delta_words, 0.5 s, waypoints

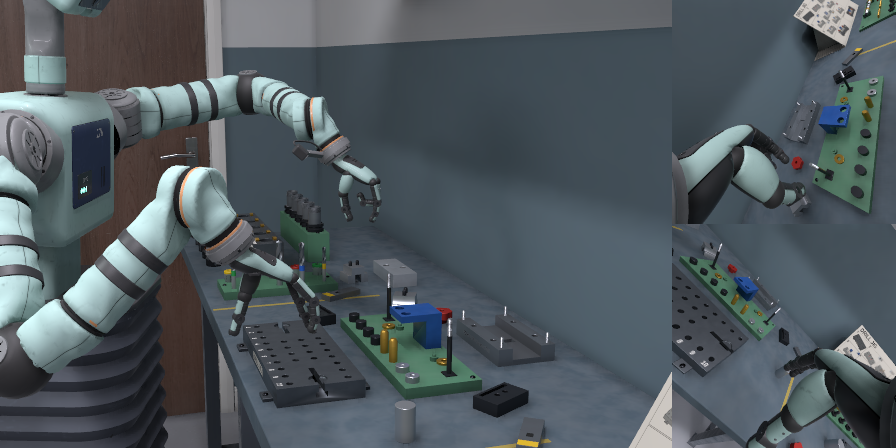R -85 343 1014, 0 100 -1, 98 0 22, 81, tips 13 -10 103, 18 89 104, 3 90 105. L 45 286 1469, 0 100 0, -97 0 25, 18, tips 12 -18 104, 12 -60 105, 5 -37 62. Base. Camera 500, 0 20 98, 100 1 0

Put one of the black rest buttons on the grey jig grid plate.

R right 1 tipaway 0t500500500 L left 15 down 181 near 16 tipaway 0 open 1t500500500i500500500m500500500 B500500500
